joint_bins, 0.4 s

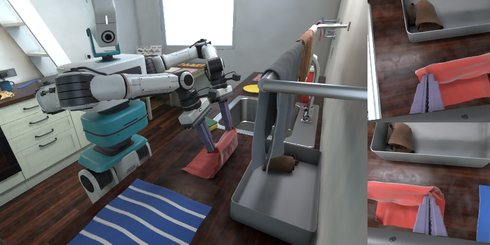R joints 107 15 -103 92 -90 68 -102, 524 13 1023, 31 15 -94, 2 -99 -15, 2. L joints 110 49 -108 108 -90 68 -120, 518 193 1020, 31 -12 -94, -1 -99 13, 2. Torso joints 397. Base. Camera 823 -566 1444, -52 73 -44, 83 55 -6

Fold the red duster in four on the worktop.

128 128 128 127 128 128 129 0 127 128 128 126 129 128 126 0 128 128 128 128
